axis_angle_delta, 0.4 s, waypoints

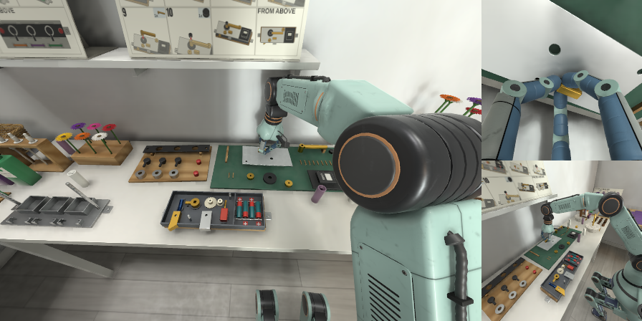R 599 137 34, 11 6 -99, 3 100 6, 7, tips 0 -10 145, 11 3 145, -14 6 146. Base. Head 3 45. Camera 104 214 468, 70 3 -71, 5 -100 0

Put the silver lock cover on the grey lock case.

position: -0.1 0.0 1.0; rotation: 0.03 -1.00 0.00 2.0; gripper: 0.0; thumb: 0.0 1.2 -0.6; index: -2.2 -0.4 -1.3; middle: 2.3 -1.0 -1.4
base: 0.0 0.0 0.0
